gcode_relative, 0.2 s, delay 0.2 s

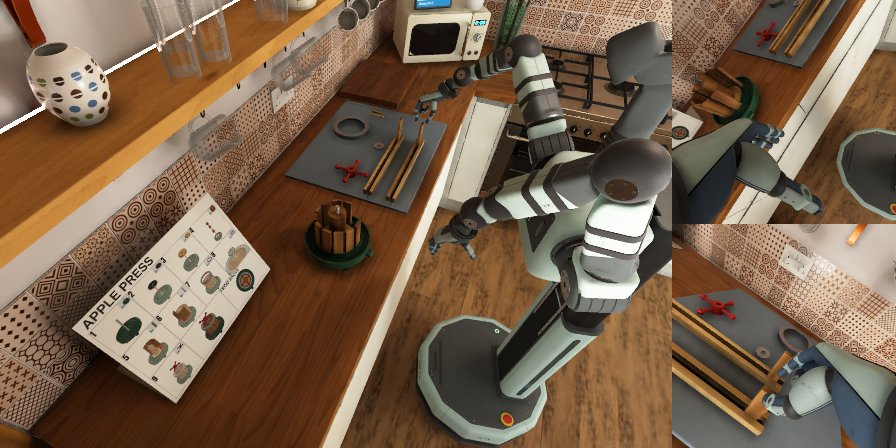R 400 -579 141, 11 32 -94, 97 -26 3, 16, tips 12 19 104, 13 59 105, 5 36 62, -9 34 55. L 303 53 161, -40 5 -92, -80 47 37, 81, tips 13 10 103, 18 -89 104, 3 -89 105, -11 -90 102. Base. Camera 496 689 941, 12 -65 -75, -98 -18 -1

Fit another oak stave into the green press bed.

T1 G91 G1 X0.0 Y-0.1 Z-4.5 A0.0 B0.0 C0.0 S15.7
